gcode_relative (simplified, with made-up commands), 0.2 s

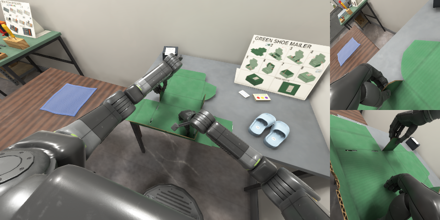R 450 65 16, 1 0 -100, 82 58 1, 81, tips 14 -3 124, 21 92 126, 4 92 124, -12 95 122, -27 93 108. L 611 249 76, 1 -16 -99, -19 -97 16, 0, tips 15 -41 124, 21 -57 125, 5 -54 125, -12 -51 122, -28 -53 109. Base. Head 20 51. Camera 72 26 625, 57 22 -79, 35 -94 -1

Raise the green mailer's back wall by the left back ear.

T1 G91 G1 X0.0 Y0.0 Z0.0 A0.0 B0.0 C0.0 S78.7
T2 G91 G1 X-18.9 Y-5.1 Z6.3 A-0.5 B-4.5 C3.2 S0.0
